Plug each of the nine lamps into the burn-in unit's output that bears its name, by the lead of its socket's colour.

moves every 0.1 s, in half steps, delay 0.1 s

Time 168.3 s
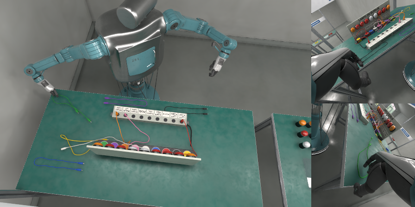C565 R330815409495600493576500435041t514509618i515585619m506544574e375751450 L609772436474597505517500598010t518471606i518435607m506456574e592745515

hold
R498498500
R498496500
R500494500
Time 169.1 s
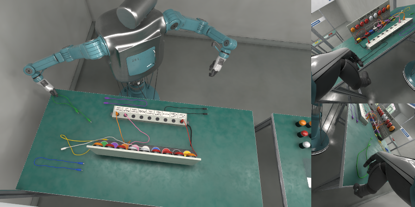C565 R330813409494600493576500435042t515508618i515585619m506544574e375750451 L609772436474597505517500598010t518471606i518435607m506456574e592745515

R500492500
R500494500
R502496500
R504496497
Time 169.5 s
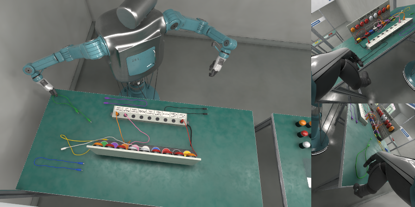C565 R330812409494600493576500435042t515508618i515585619m506544574e375750451 L609772436474597505517500598010t518471606i518435607m506456574e592745515

R505492495
R509486492
R512476490
R514464487
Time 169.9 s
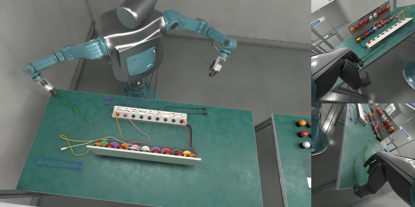C565 R332809408494600493576500435042t515508618i515585619m506544574e376750453 L609772436474597505517500598010t518471606i518435607m506456574e592745515

R512448490
R509434494
R504434497
R500448498
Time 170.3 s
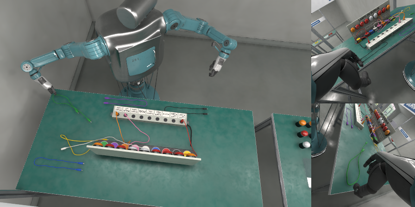C565 R334796406494600493576500435042t515508618i515585619m506544574e376748457 L609772436474597505517500598010t518471606i518435607m506456574e592745515

R500468498
hold
hold
R500500500
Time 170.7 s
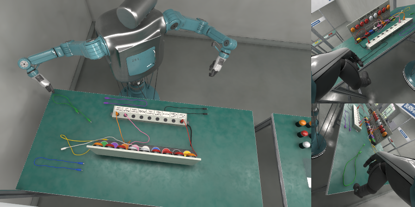C565 R334792406494600493576500435042t515508618i515585619m506544574e375746458 L609772436474597505517500598010t518471606i518435607m506456574e592745515

hold
R502496498t501502497i500498496
R504482489t501508489i500492489
R510464474t502512489i501489489
R518444450t501511492i501489493
R524432429t501509497i501491498
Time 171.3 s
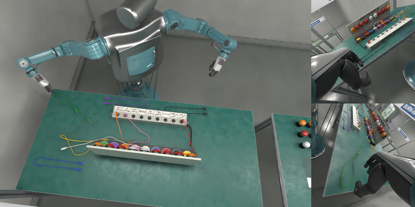C565 R335787402494600493576500435027t516518608i516576608m506544574e374745457 L609772436474597505517500598010t518471606i518435607m506456574e592745515

R533442407500502500500t501510499i501493500
R540460390500506500500t501508500i501495500
R544476379500508498500i501495500
R544486377500508498500t499495499i500497499m500500499
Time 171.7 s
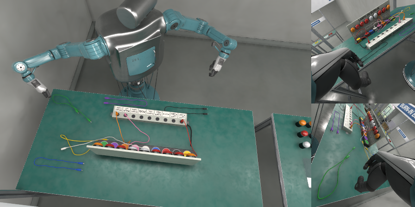C565 R342776382494600494574500433012t517528606i517567608m506544574e369745447 L609772436474597505517500598010t518471606i518435607m506456574e592745515

R544492377500510500500t500495500i500498500m500499500
R546496377498514500500t501500500
R546500377498516500500t501503500
R544504377498518500500t500504500
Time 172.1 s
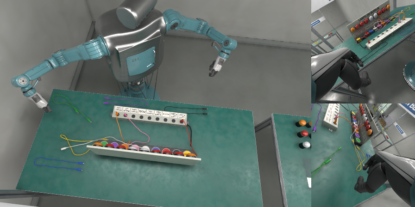C565 R352775356494600495569500427013t518526607i518565608m506543574e366746432 L609772436474597505517500598010t518471606i518435607m506456574e592745515

R544512377498522500500t499501499i500498499
R542520379498524500500t500501500i500499500
R541532383500524500500i500498500
R540548390500526500500t500503499i500497499m500500498
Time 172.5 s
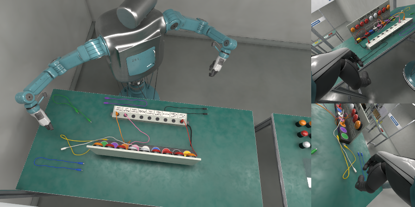C565 R361778331493600496557500418010t517529606i518564607m506543574e366745415 L609772436474597505517500598010t518471606i518435607m506456574e592745515

R533574407498526500500t500501500i500501500m500501500
R524596429498526500500i500501500
R516604453498524500500
R511594468498518500500
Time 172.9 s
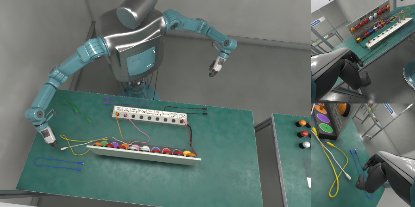C565 R367793313492600497541501409009t517530606i518564607m506544574e371749404 L609772436474597505517500598010t518471606i518435607m506456574e592745515

R506572485498512500500
R501550494498508500500
R500530500500504500500
R500516500500502500500
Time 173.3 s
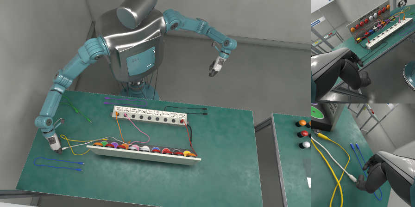C565 R368806309492600497533500406009t517530606i518564607m506544574e374753402 L609772436474597505517500598010t518471606i518435607m506456574e592745515

hold
hold
hold
hold
hold
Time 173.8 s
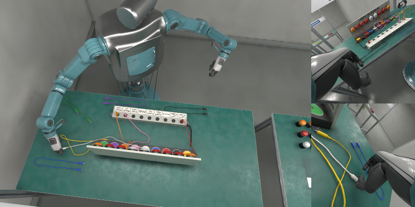C565 R368808309492600497532500405009t517530606i518564607m506544574e375753403 L609772436474597505517500598010t518471606i518435607m506456574e592745515

R498528500
R494552499
R494552499
R498536498
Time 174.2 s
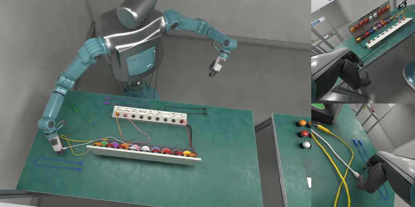C565 R367815309492600497532500405009t517530606i518564607m506544574e377755401 L609772436474597505517500598010t518471606i518435607m506456574e592745515

R500526500
R498522500
R498518498
R498516498
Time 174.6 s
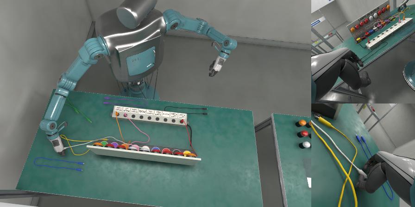C565 R367820309492600497532500405009t517530606i518564607m506544574e379756399 L609772436474597505517500598010t518471606i518435607m506456574e592745515

R500510500
hold
hold
Rt500502501i500499502
Rt500504500i500496501
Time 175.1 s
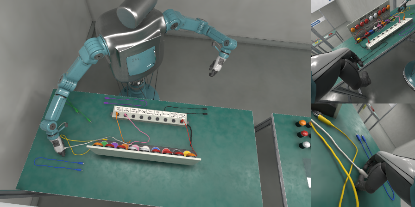C565 R367821309492600497532499405009t517530606i518563607m506544574e379757399 L609772437474597505517500598010t518471606i518435607m506456574e592745515

hold
Rt500504500i500496501
Ri500496501
Ri500496501
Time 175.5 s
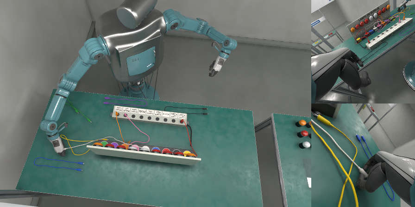C565 R367821308492600496532499405003t517534606i518560607m506544574e379757399 L609772437474597505517500598010t518471606i518435607m506456574e592745515

Rt501501498i501497498
Rt502511493i503489493m500500498
Rt503520487i504482487m500500497
Rt503522486i504481487m500500497
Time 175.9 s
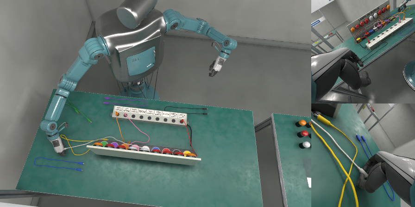C565 R367821309492600496532499405000t518535605i520557605m506544573e379757399 L609772436474597505517500598010t518471606i518435607m506456574e592745515

Rt503522487i502480488m500500497
Rt503521488m500500497
Ri504480488m500500497
Rt503521487m500500497
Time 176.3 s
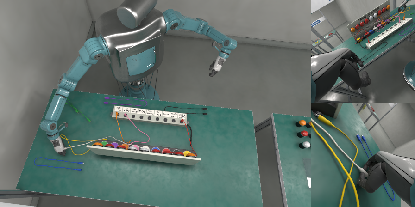C565 R367821309492600496532499405000t518537605i519557606m506544569e379757399 L609772437474597505517500598010t518471606i518435607m506456574e592745515

hold
Rm500500497
R498504502
R500486502m500500497
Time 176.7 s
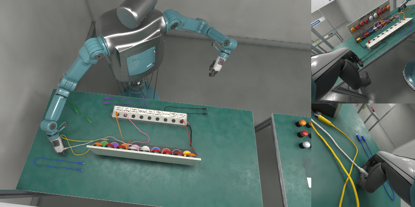C565 R367821309492600496532499405000t518537605i519557606m506544565e379757399 L609772437474597505517500598010t518471606i518435607m506456574e592745515

R506460499
R517422493500498500500
R527396493500496500500i504480486m500501499
R535382492500494500500
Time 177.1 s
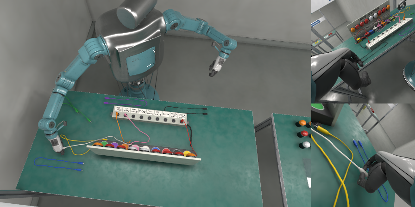C565 R370807308492600497534500406000t517537605i519557607m506544563e375753402 L609772436474597505517500598010t518471606i518435607m506456574e592745515

R543378493500494500500
R554384505502494500500
R565396521502494500500
R577420548500494498500
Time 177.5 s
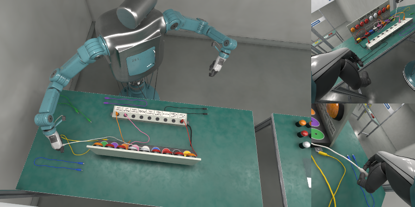C565 R381783309491600497538500407000t517537605i519557606m506545563e370747402 L609772436474597505517500598010t518471606i518435607m506456574e592745515

R589448570500494498500
R599478579502494500500
R608494575502494500500
R616502561502492498500
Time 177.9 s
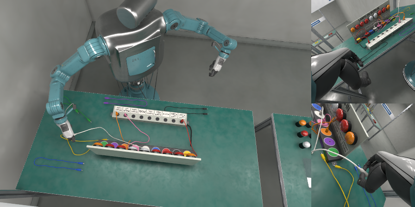C565 R401776324491600496541500409000t517537605i519557606m506545563e370751411 L609772437474597505517500598010t518471606i518435607m506456574e592745515

R624502548502492498500
R628502537502492498500
R629500531500492498500
R630500526500492500500e531510434
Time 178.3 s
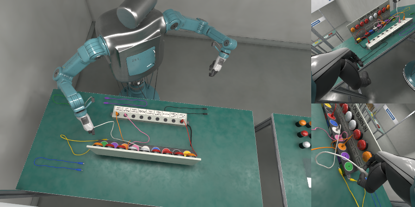C565 R428776333492600496546500411000t517537605i519557606m506545563e373753405 L609772436474597505517500598010t518471606i518435607m506456574e592745515

R632500522500492500500e545514421
R631500518502494498500e563522418
R631500518502494498500e585532425
R633500518502492498500e604538434
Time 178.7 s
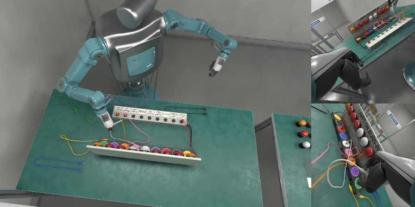C565 R455776337492600496550500413000t517537605i519557606m506545563e386757389 L609772436475597505517500598010t518471606i518435607m506456574e592745515

R635500516500490498500e616538442
R634500514500492500500e624534453
R632500514500492500500
R632498514500492498500
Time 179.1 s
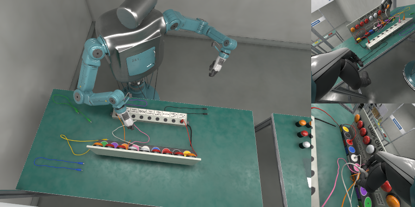C565 R482776340492600495554500416000t517537605i519557606m506545563e412764378 L609772436475597505517500598010t518471606i518435607m506456574e592745515

R632500514500492498500
R632500512500494498500
R632500512500494498500
R632500514500494498500e608478490
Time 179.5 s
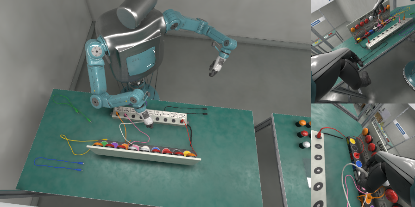C565 R510776342493600495558500419000t517537605i519557606m506545563e437764375 L609772436475597505517500598010t518471606i518435607m506456574e592745515

R630500514500494498500e593456474
R615500511e578448472
R597500508500496498500
R572500508
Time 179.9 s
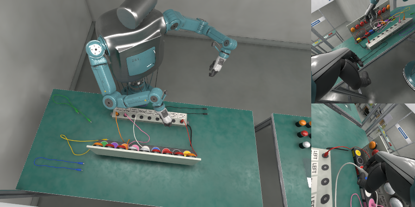C565 R536776345493600494561500421000t517537605i519557606m506545563e455755371 L609772436474597505517500598010t518471606i518435607m506456574e592745515

R552502505
R527502502
hold
hold
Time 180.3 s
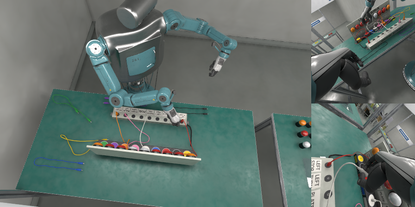C565 R542776346493600494561500421000t517537605i519557606m506545563e461753373 L609772436474597505517500598010t518471606i518435607m506456574e592745515

hold
hold
B500500498
B500499491
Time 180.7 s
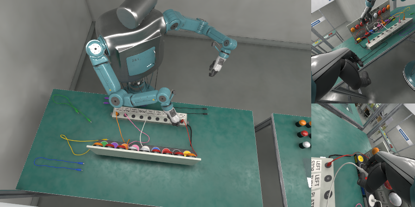C565 R541776345493600494561500421000t517537605i519557606m506545563e461753373 L609772436474597505518500598010t518471606i518435607m506456574e592745515

B500497480
B499496470
B498495461
B498493452
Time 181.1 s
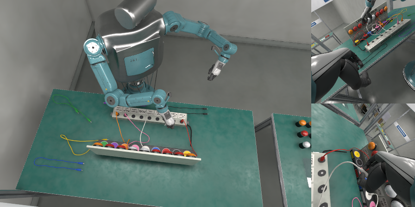C565 R529776340493600495554500416000t517537605i519557606m506545563e451753374 L604772425475597507526500597010t518471606i518435607m506456574e594745505

B498492444
B498491438
B497490432
B497489427
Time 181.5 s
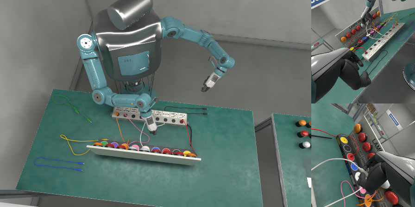C565 R501776331492600496538500407000t517537605i519557606m506545563e431753379 L590772400477597512543500590010t518471606i518435607m506456574e595745481

B497489423
B497489421
B497489421
Rt505521487 B496489421
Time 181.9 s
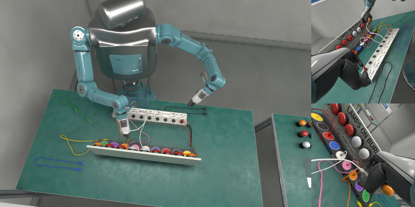C565 R458776328492600499512500401000t517537605i519557606m506545563e406753391 L563772371481597517566500575010t518471606i518435607m506456574e590745451

B496489423
B497489426
B498490431
B498491436
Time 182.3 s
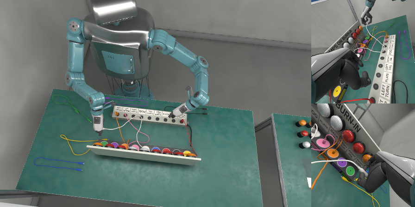C565 R427776334492600500492500400000t519537605i519557606m506545563e387753408 L538772355484597521579500561010t518471606i518435607m506456574e579745425

B498492443
B498493451
B498494460
B499496469
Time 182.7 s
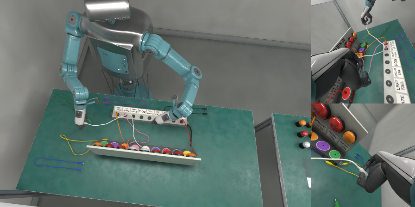C565 R404776342492600501477500403000t519537605i519557606m506545563e376753422 L518772346488597523588500548010t518471606i518435607m506456574e569745408

B499497479
B500498489
hold
hold
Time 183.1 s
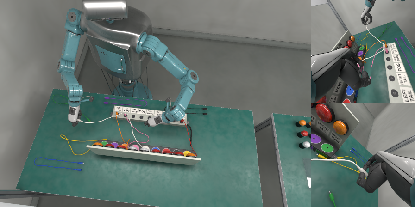C565 R398776345492600502473500404000t519537605i519557606m506545563e373753426 L512772344489597523590500544010t518471606i518435607m506456574e565745404

hold
hold
hold
R498524500
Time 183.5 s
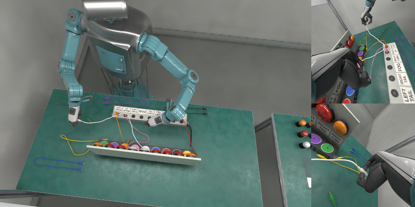C565 R399776345492600502473500404000t519537605i519557606m506545563e373753425 L512772344489597523590500544010t518471606i518435607m506456574e565745404

R496552501
R494586501
R492610501500502500500
R484628503
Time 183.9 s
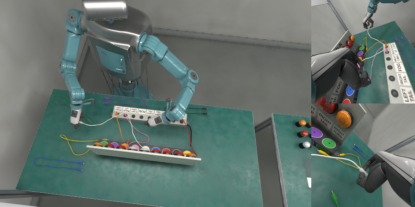C565 R398792345492600502472500404000t519537605i519557606m506545563e374759430 L512772344489597523590500544010t518471606i518435607m506456574e565745404

R479632506500502500500
R465616510
R454592514e484516527
R451560512
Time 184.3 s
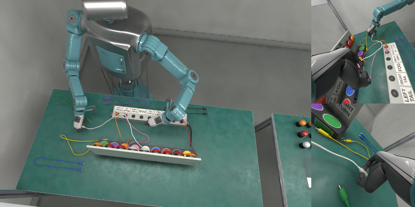C565 R391816347491600503471500404000t519537605i519557606m506545563e374764436 L512772344489597523590500544010t518471606i518435607m506456574e565745404

R457534511
R477512506t503521487i505480485
R490504504500502500500
hold
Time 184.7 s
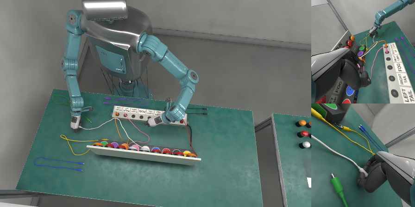C565 R385821348492600503471500404000t519537605i519557606m506545563e371765439 L512772344489597523590500544010t518471606i518435607m506456574e565745404

hold
hold
R510500496500498500500t501511494i502489493 L480502499500498500500
R517500493500496500500t501500500i500499500 L455506500500492500500
R515500493t500499500i500501500 L425512499500482500500
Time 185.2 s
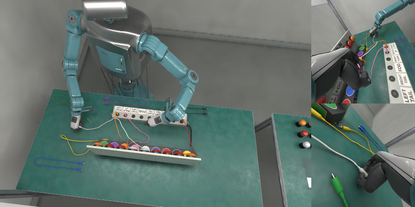C565 R386821348492600503472500404000t519536605i519557606m506545563e372765438 L509772344488597523589500545010t518471606i518435607m506456574e564746404

R506496497t500499500i500501500 L400516499500474500500
R498478502t500498500i500501500 L384518499500468502500
R495454505t500498499i500502499 L378518498503464504500e449542474
R491422510t500496500i500503499 L376518497503464504500e432552473
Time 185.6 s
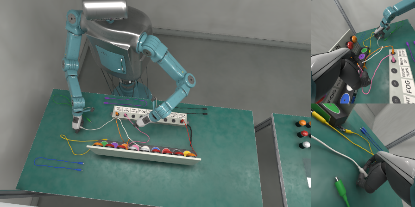C565 R387818348491600503472500404004t519533606i518560607m506545563e371764438 L488776344484596522579499562010t518471606i518435607m506456574e557752399

R486398515t500497500 L374518497503464506500e418556473
R480382524t499498501i499503501m500499505 L372518499503464508500e409556477
R473380533m500499506 L372520499506466509500e399556481
R460390549499500494500m500500506 L374520497506470509500e392550488
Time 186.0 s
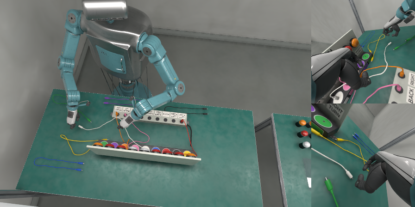C565 R384796351492600502472500404008t519530606i518563607m506544565e363760439 L462780343475595520561500580010t518471606i518435607m506456574e539763394

R446406566498498490500t499499500m500500506 L374522497506472511500e391544494
R431430585497496484500m500500505 L374524499506476513500e393536502
R425450594496494478500m500500502 L374528499507480515500
R419466599496490476500m500500502 L374532499505484515500
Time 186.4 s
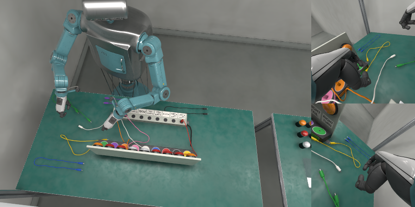C565 R373779366500600499474499403009t518529606i518564607m506544572e348758453 L435784343464591519545499589010t518471606i518435607m506456574e516771393

R418476601496488478500 L376540499505486517500
R416486602499482480500 L386556499507490517500e437498499
R416492602499476480500m500500501 L398570499507492517500e466484477
R418494601499472482500 L427580498505494515500e479488481
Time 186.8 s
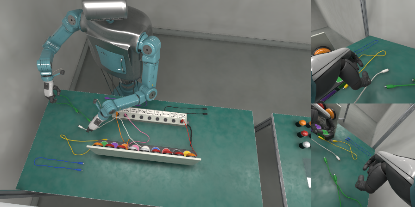C565 R356774387515599498485500401009t518529606i518564607m506544574e335751481 L409793343452586520537499593010t518471606i518435607m506456574e501771392

R418496601500470486500 L449580501504496513500e478500502
R419496599500466490500 L472566501504498510500
R423496594501464494500 L486546500503500506500
R431496585501468496500 L496526501501500504500
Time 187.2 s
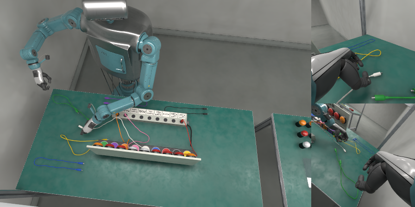C565 R340773408524597502508500400009t518529606i518564607m506544574e330737503 L399807343445581521535500594010t518471606i518435607m506456574e497771393

R441496573501472496500 L498514500
R457498558502478498500
R471500542502484500500
R486502523
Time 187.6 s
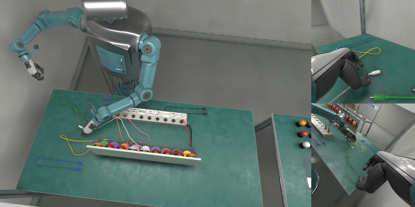C565 R329772422525597506526499403009t518529606i518564607m506544574e331734508 L398810343444580521535500594010t518471606i518435607m506456574e497771394

R495502507
hold
L500502500
hold
